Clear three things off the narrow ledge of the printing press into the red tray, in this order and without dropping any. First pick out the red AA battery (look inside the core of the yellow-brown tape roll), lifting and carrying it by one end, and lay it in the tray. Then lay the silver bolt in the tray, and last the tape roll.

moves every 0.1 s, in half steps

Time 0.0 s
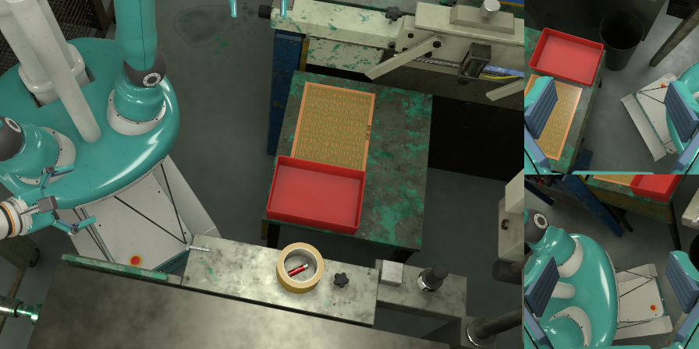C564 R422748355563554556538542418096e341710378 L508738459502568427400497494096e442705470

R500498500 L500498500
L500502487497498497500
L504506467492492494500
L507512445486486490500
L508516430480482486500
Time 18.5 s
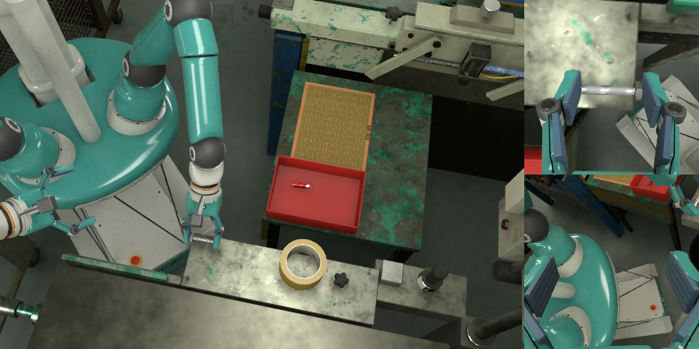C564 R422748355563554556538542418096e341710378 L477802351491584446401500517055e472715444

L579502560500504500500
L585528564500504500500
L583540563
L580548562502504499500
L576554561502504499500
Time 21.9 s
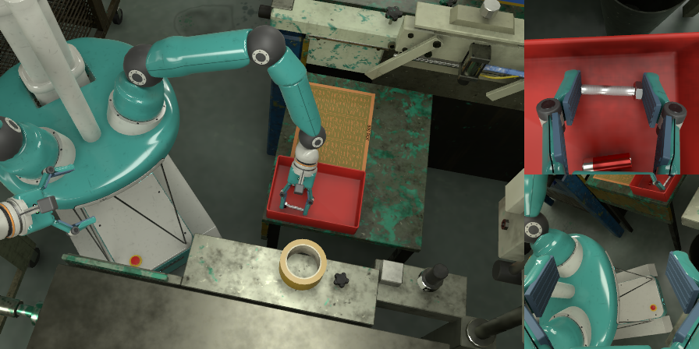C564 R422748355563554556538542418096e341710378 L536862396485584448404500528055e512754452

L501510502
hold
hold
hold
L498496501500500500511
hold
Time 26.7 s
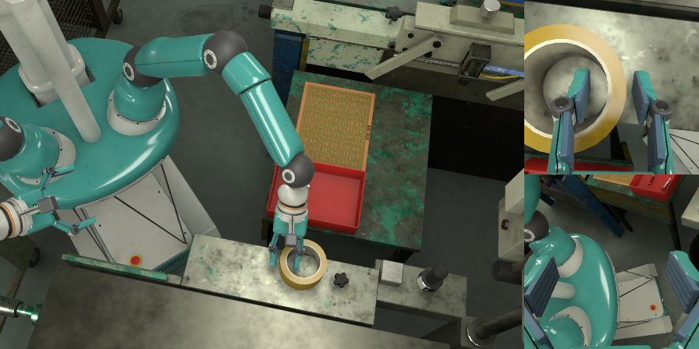C564 R422748355563554556538542418096e341710378 L524804338493580441401500512040e490733429

hold
hold
hold
hold
L500498500500500500460
hold
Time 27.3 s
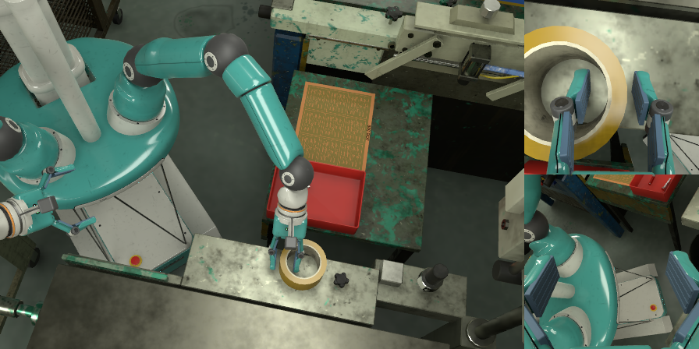C564 R422748355563554556538542418096e341710378 L524805338493580441401500511038e491734429

hold
hold
hold
hold
L499494503
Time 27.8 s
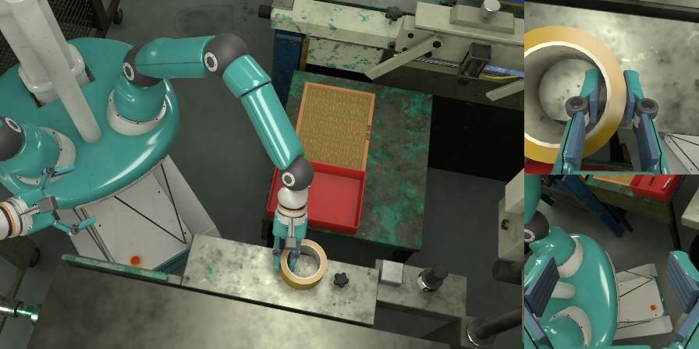C564 R422748355563554556538542418096e341710378 L524805338493580441401500511020e491734429

L499476503
L501454502
L503430508500498500500
L506420519500496500500
L519424544
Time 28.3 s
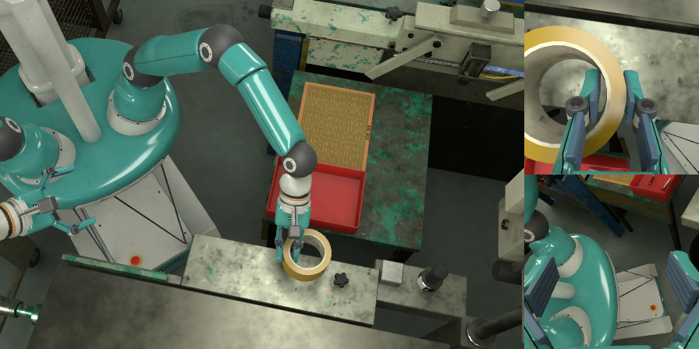C564 R422748355563554556538542418096e341710378 L525791340494580441400500510020e488730432

L532444569499496498500
L542478587500494500500
L545510595500494500500
L544534593500496500500
L543546589500494500500
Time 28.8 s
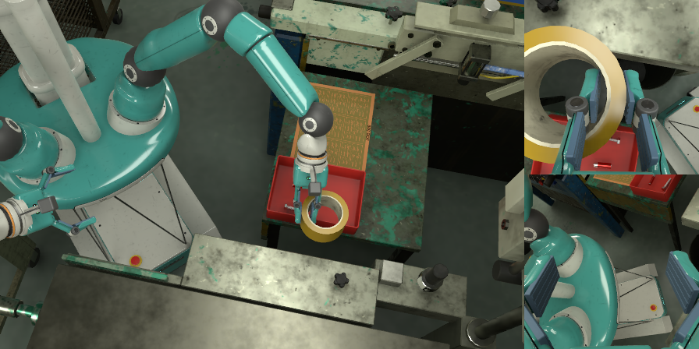C564 R422748355563554556538542418096e341711378 L537791363497580440400500505020e489725446

L540554586502494499500
L539556584501494497500
L536560581500494500500
L537564578500494500500
L536570574502494499500
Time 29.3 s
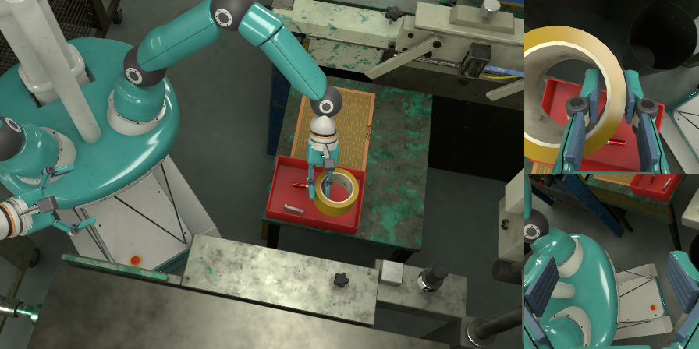C564 R422748355563554556538542418096e341710378 L547808385500580440400500499020e494727455

L533574571502494499500
L528580564502494499500
L526584557499494498500
L521588544499496498500
L515584531502496499500
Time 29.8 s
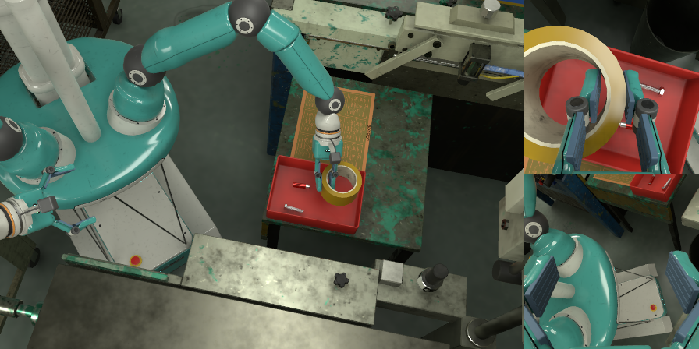C564 R422748355563554556538542418096e341710378 L554831400503580440400500495020e502737459

L508566516502496499500
L503542508
L499518503
hold
hold
hold
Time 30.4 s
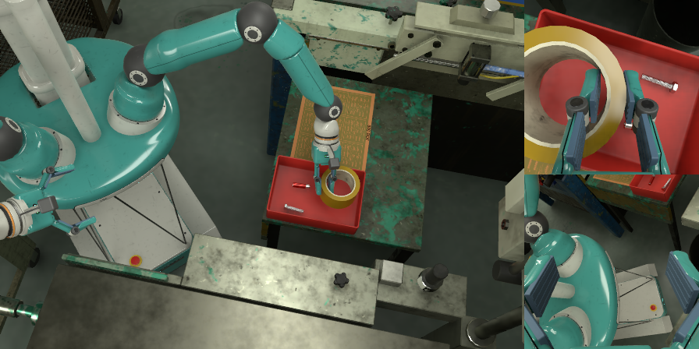C564 R422748355563554556538542418096e341710378 L555840401504580440400500493020e506743459

hold
hold
L500494500
hold
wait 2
L501516502
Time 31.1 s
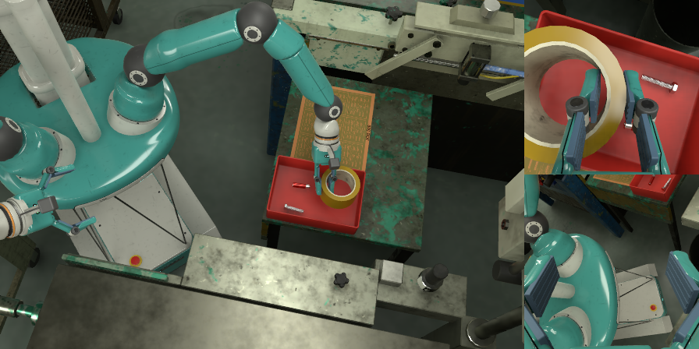C564 R422748355563554556538542418096e341710378 L555840401504580440400500493020e506743459

L501538502
L501558502
L501564502
L498554501
L498536501
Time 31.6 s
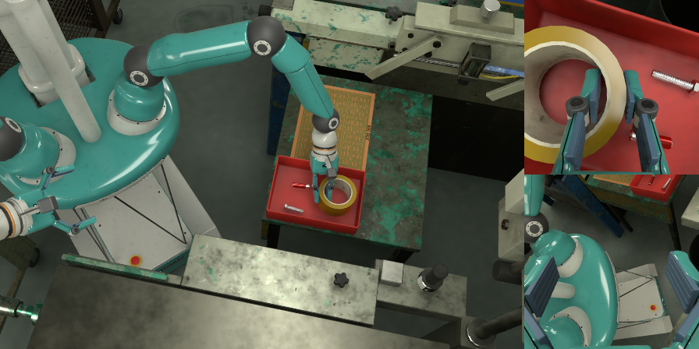C564 R423748355563554556538542418096e341710378 L555854401503580440400499493020e512752457

L500524500
L501518502
L499510503
hold
L498496501
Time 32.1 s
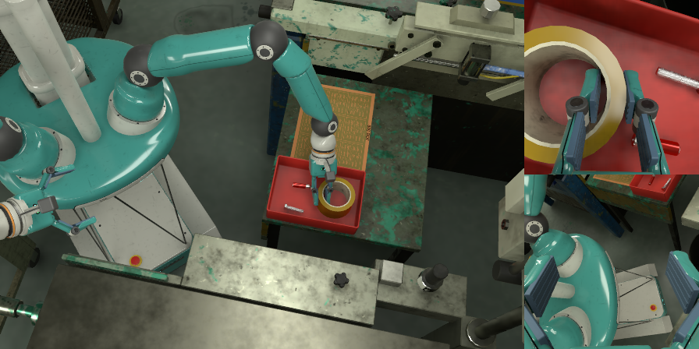C564 R422748355563554556538542418096e341710378 L555859401504580440400500493020e513756457

hold
L500496500500500500516
hold
hold
hold
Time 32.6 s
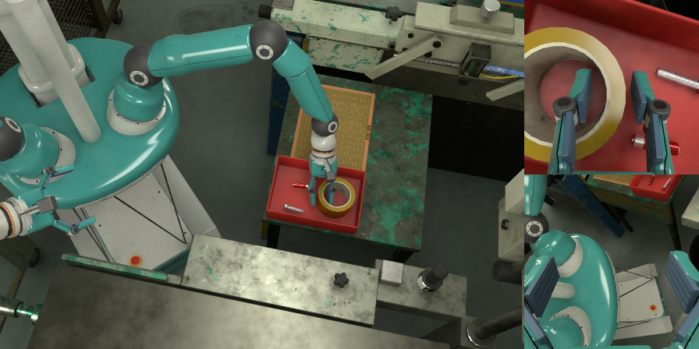C564 R422748355563554556538542418096e341710378 L555859401504580440400500493036e513756457

L499496503
L499486511
L499472522
L498454530
L496440533
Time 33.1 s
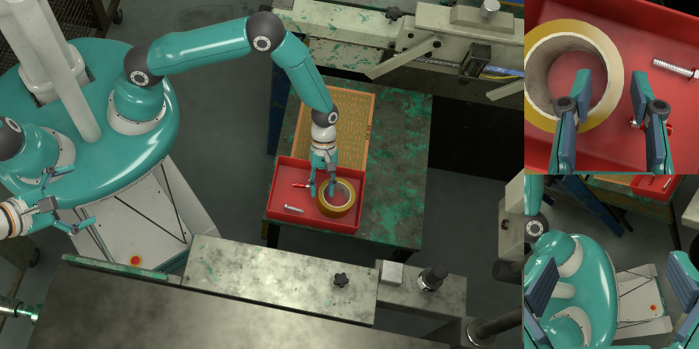C564 R423748355563554556538542418096e341710378 L555852406504580440400500493036e511751460

L498422530
L499408528
L498404524
L496410520
L498432513
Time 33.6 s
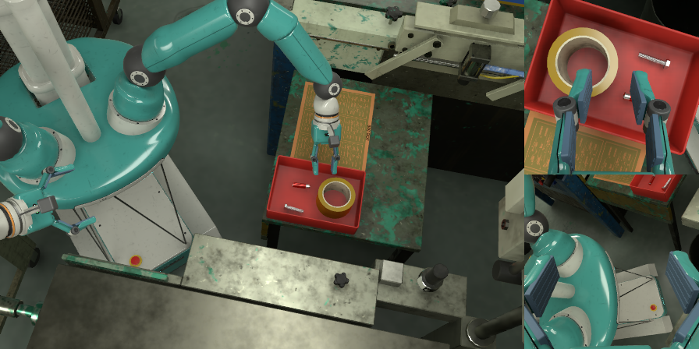C564 R422748355563554556538542418096e341710378 L554829412504580440400500493036e502736466

L499454509
L499478504
hold
L500498500
hold
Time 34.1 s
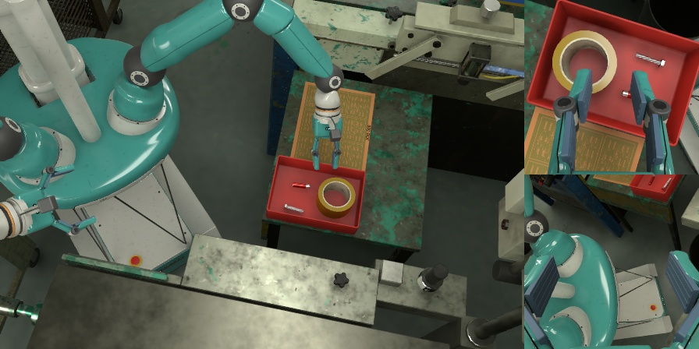C564 R422748355563554556538542418096e341710378 L554825413504580440400500493036e499733467

hold
hold
hold
hold
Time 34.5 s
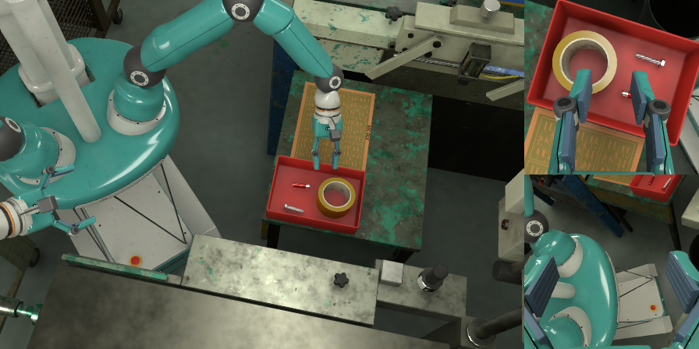C564 R422748355563554556538542418096e341710378 L554825413504580440400500493036e499733467

hold
hold
L501498502
done
